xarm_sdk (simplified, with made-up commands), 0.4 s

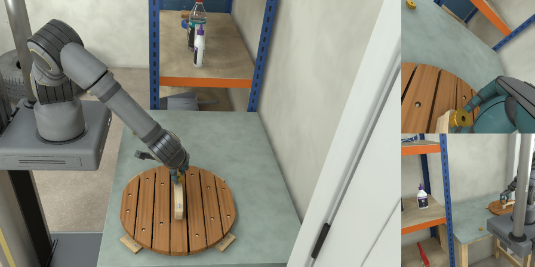R 411 -142 79, 0 1 -100, 49 87 1, 11, tips 12 22 104, 13 55 105, 5 36 55. Base. Camera 379 -878 759, 9 81 -58, 100 -6 7
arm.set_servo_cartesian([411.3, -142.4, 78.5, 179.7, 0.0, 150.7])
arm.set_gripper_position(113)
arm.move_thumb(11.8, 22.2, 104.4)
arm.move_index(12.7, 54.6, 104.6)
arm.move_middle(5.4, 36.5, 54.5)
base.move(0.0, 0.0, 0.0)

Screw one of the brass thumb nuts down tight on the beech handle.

arm.set_servo_cartesian([411.0, -141.8, 78.9, 179.6, -0.5, 88.8])
arm.set_gripper_position(0)
arm.move_thumb(15.3, 37.9, 100.1)
arm.move_index(14.6, 44.8, 101.6)
arm.move_middle(5.5, 37.3, 53.3)
